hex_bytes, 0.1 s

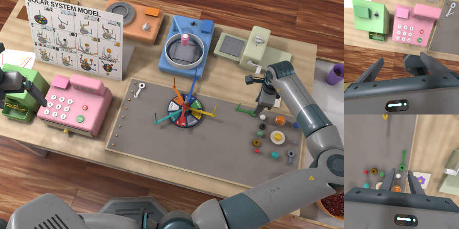R 335 1084 470, -1 100 0, 29 1 96, 44. L -493 873 390, 0 100 0, 100 0 4, 128. Base. Camera 1177, -1 93 37, 100 1 0

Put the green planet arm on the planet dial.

8078058007F67FE7F7A82800800800800800800000800800800
